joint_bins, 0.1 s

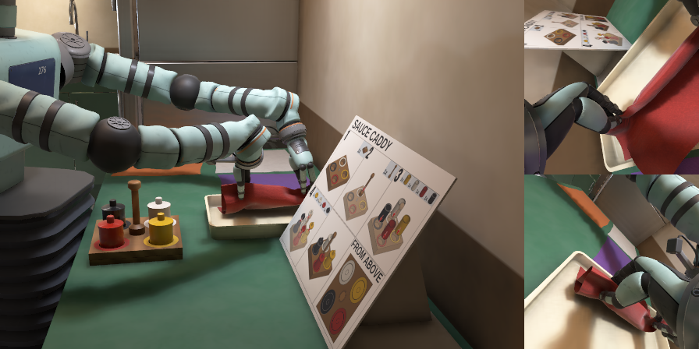R joints 79 16 -62 56 124 -68 -38, 532 108 61, -4 14 -99, -12 98 15, 0, tips 14 28 104, 17 39 105, 3 37 105. L joints 71 37 -50 60 93 -66 -18, 674 150 65, 16 14 -98, -50 87 4, 0, tips 12 -32 103, 19 -40 105, 4 -42 104. Torso joints 220. Base. Camera 725 -1109 483, -11 95 -29, 99 12 1

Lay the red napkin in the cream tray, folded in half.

126 130 129 128 128 127 126 0 128 128 128 128 128 128 128 128 128 129 124 127 123 126 130 127 0 128 128 128 128 128 128 128 128 128 128 128 128 128
